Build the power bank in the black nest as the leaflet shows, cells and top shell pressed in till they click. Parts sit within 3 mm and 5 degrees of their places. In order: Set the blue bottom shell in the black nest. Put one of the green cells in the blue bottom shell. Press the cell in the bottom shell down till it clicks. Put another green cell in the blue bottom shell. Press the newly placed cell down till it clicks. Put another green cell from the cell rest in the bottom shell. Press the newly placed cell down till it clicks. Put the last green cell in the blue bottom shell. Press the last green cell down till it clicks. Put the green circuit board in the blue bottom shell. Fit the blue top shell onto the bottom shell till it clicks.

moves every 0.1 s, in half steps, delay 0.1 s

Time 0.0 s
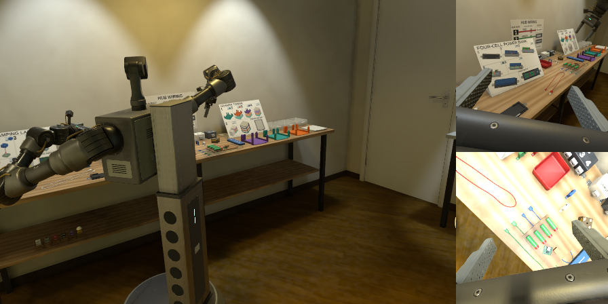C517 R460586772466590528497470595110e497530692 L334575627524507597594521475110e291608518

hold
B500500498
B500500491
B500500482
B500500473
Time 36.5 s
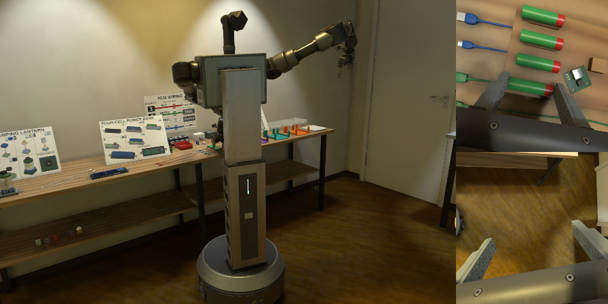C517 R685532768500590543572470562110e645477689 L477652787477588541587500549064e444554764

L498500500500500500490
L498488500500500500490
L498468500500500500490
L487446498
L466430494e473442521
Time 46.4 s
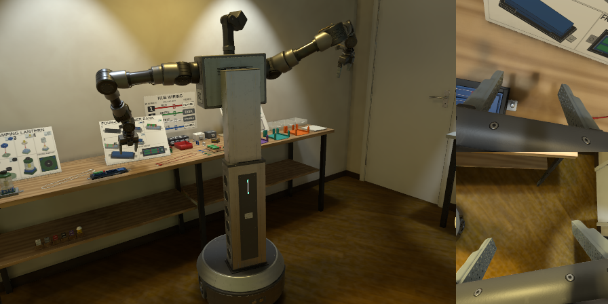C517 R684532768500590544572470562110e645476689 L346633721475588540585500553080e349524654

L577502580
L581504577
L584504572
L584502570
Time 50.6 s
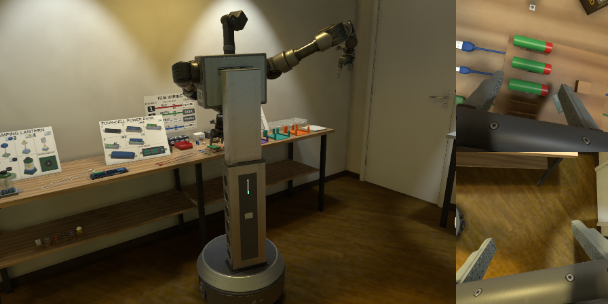C517 R685532768500590543572470562110e645477689 L473649796476588542587500549080e440552765

L500514500e497516492
hold
hold
hold
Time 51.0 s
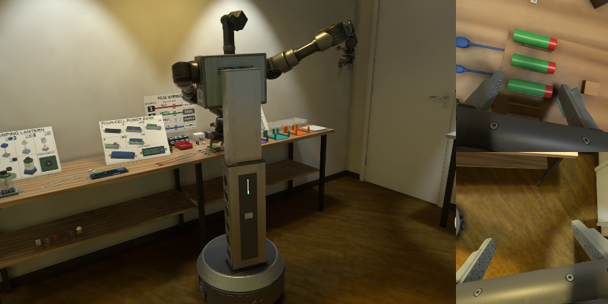C517 R685532768500590543572470562110e645477689 L473652796477588542587500549080e440554764

L500500500500500500460
L500500500500500500460
L500500498500500500460
L500500498500500500460
L498496500500500500490
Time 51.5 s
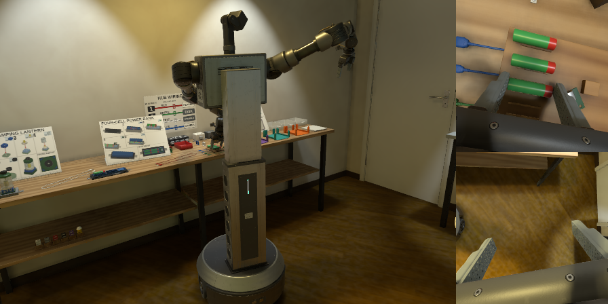C517 R685532768500590544572470562110e645477689 L473652796477588542587500549064e440554764

L498480500500500500490
L496458499500500500490
L485436495
L466424492e471440519
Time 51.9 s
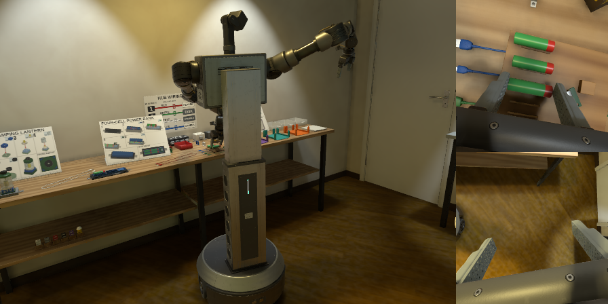C517 R685532768500590543572470562110e645477689 L473646796477588542587499549064e437549766

L440428484498498502500e466414524
L415442479e450414517
L400460473e425436503
L393476470
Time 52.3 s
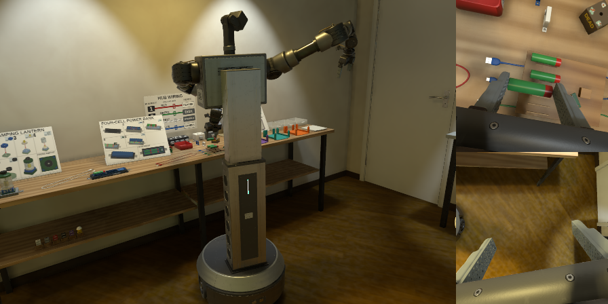C517 R685532768500590543572470562110e645477689 L459632792476588542587500549064e425534769

L391490469498498502500
L391498469
L393502469
L393504469498500500500
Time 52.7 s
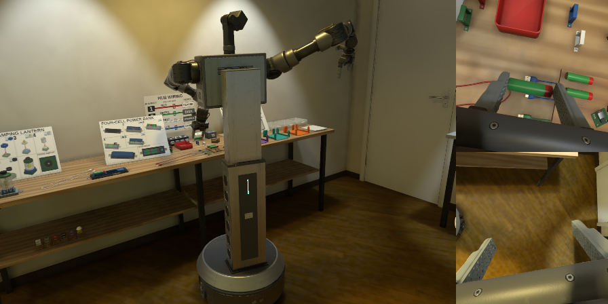C517 R684532768500590544572470562110e645477689 L437630785475588541587502550064e404531763

L394504466e385502437
L394504464e380514418
L393504460500498502500e380518408
R498498500 L393502458500498502500e384510397
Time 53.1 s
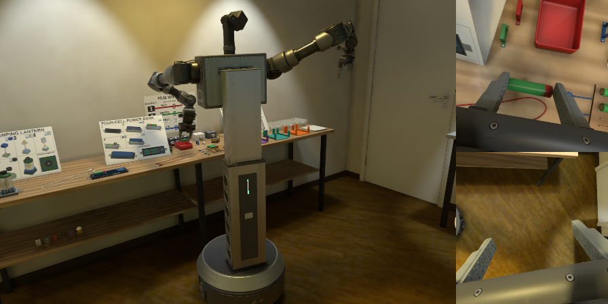C517 R685532768500590543572470562110e645477689 L415631778474588540586502550064e379532748

L397502458
L398502455e402500375
L402500453498500500500e413504367
L401500449e427496367
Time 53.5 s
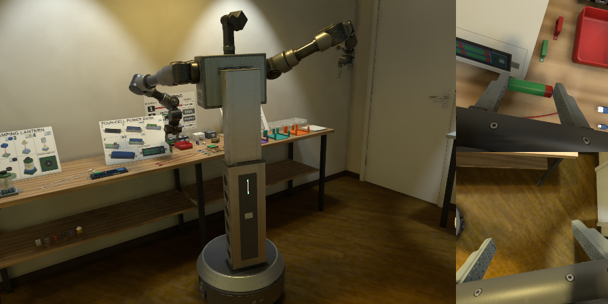C517 R684532768500590544572470562110e645477689 L393632769473588540586503551064e359533723

L401500447500500502500
R500500498 L405500444
L408500439
L411498437500500500500e473490371
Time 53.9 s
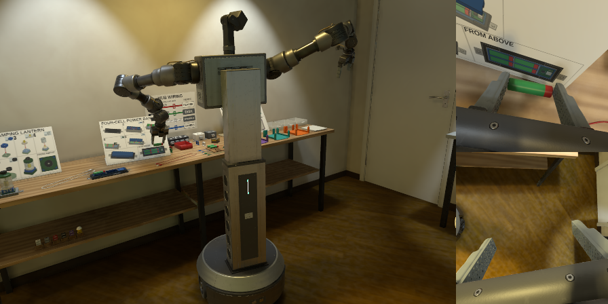C517 R684532768500590544572470562110e645477689 L373632757472588539586504551064e349530696

L412498430
L414500426498498502500
L419500423
L425500420
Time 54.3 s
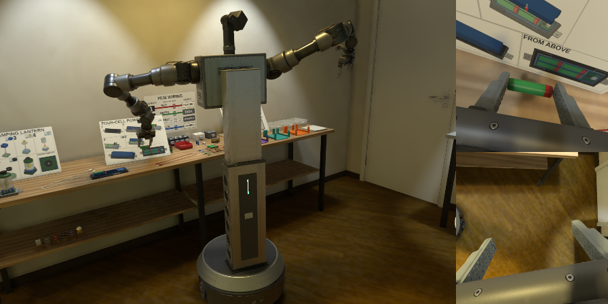C517 R684532768500590544572470562110e645477689 L355632743471588538585505552064e347527672

L426502418
L428502413
L431502411500498502500
L433500408
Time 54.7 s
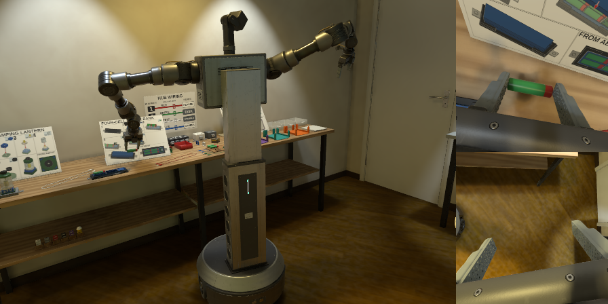C517 R684532768500590544572470562110e645477689 L339632725471588538585506552064e349523654

L439502409498500502500
L439504407
L441506407
L440508405498498500500
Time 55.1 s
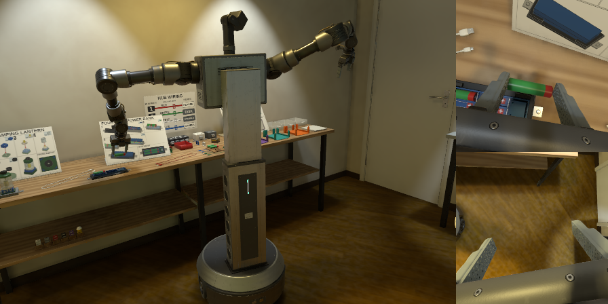C517 R684532768500590544572470562110e645477689 L326633706470588537585507552064e353519642

L441512407
L441520409498498502500
L447528418e491504516
L455536433e484514533
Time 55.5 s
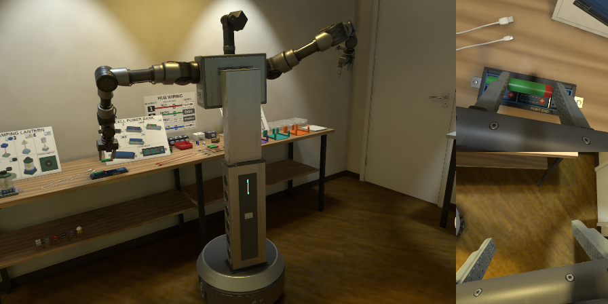C517 R685532768500590544572470562110e645477689 L314636686469588536584508553064e353518641

L472540456e485526539
L486540476
R500500502 L494524489
hold
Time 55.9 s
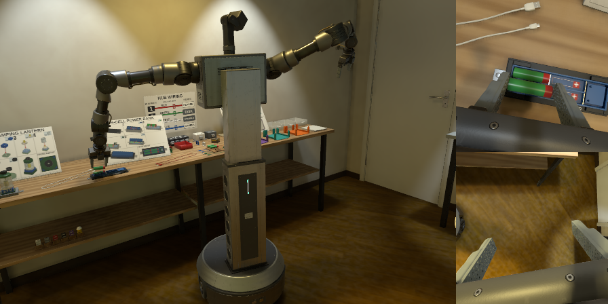C517 R684532768500590543572470562110e645477689 L309644678469588536584508553064e351523647

hold
R502500498 L502498502
L502502502
L502510502
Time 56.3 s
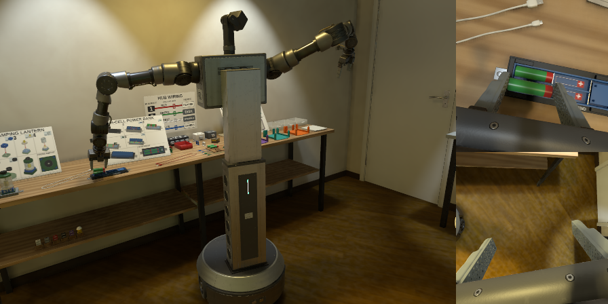C517 R685532768500590544572470562110e645477689 L309644678468588536584509553064e351524648

L502520500
L502522500
L502518502
L502510502
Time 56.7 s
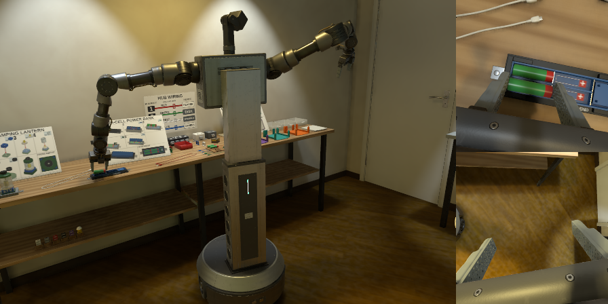C517 R684532768500590544572470562110e645477689 L309648678469588536584508553064e350527651

L502504502
L502504500
L502506500
L500506500504500491500
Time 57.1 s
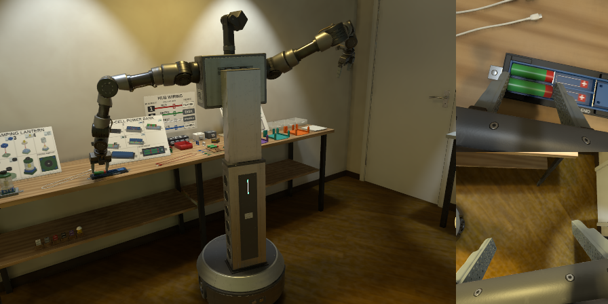C517 R684532768500590544572470562110e645477689 L309649678468588536584509553064e350528651

L498506500509500484500
hold
hold
hold
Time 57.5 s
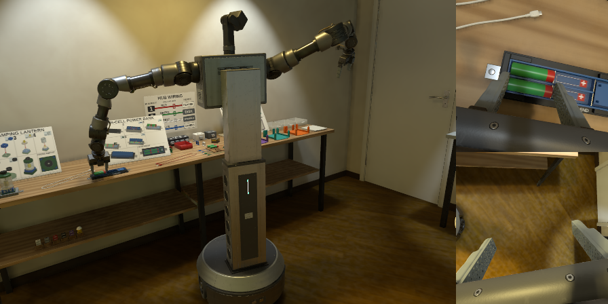C517 R684532768500590544572470562110e645477689 L309650678475588539585500553064e350530653

hold
hold
L502500500500500498516
hold
hold
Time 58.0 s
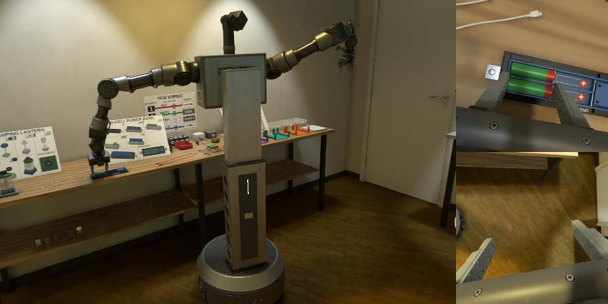C517 R684532768500590544572470562110e645477689 L309650678475589539585500553064e350530653

hold
hold
R500500502
L500492500
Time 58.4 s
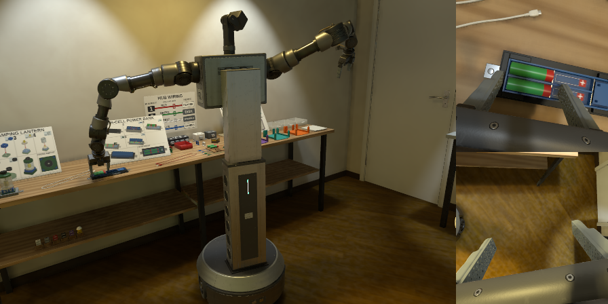C517 R685532768500590544572470562110e645477689 L309650678475589539585500553080e350530653

L501480504502500502500
R500500500 L512478512
L530488519
L541498525
